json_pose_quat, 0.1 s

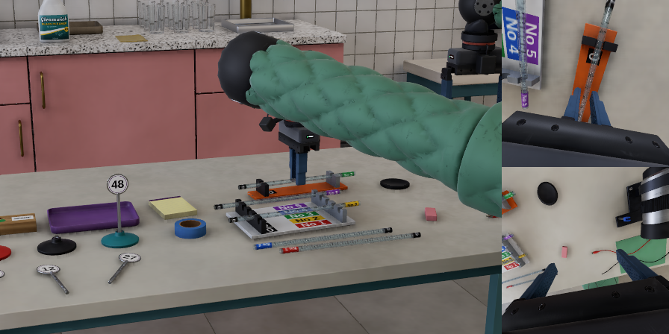R 802 25 211, 0 0 -100, 0 -100 0, 110. L 969 342 35, 1 -1 -100, 99 15 0, 18. Camera -703 850 574, 93 -22 -28, -23 -97 0
{"right": {"position": [0.802, 0.025, 0.211], "rotation": [0.001, 1.000, 0.000, -0.001], "gripper": 0.110}, "left": {"position": [0.969, 0.342, 0.035], "rotation": [0.004, 0.652, 0.758, -0.001], "gripper": 0.018}}

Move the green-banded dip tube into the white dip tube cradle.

{"right": {"position": [0.802, 0.024, 0.211], "rotation": [0.001, 1.000, 0.000, 0.000]}, "left": {"position": [0.968, 0.341, 0.030]}}
